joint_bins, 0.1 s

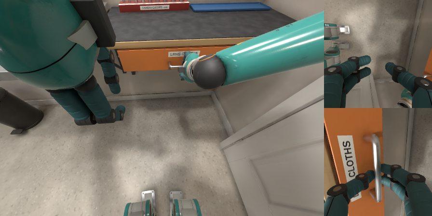R joints 63 37 -94 90 -6 -64 -69, 566 -126 752, 85 -1 -53, -53 -1 -85, 6, tips 0 -13 145, 12 10 146, -12 10 147. L joints 77 42 -78 134 -117 92 108, 303 70 884, 20 0 -98, 98 1 20, 24, tips 0 21 145, 12 -20 146, -12 -20 146. Torso joints 485. Base. Head -4 56. Camera 179 -5 1029, 56 -4 -83, -7 -100 0

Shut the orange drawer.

128 128 128 127 129 129 128 0 128 128 128 128 128 128 128 128 128 128 128 128 128 128 128 128 48 128 128 128 128 128 128 128 128 128 128 128 128 128 128 128
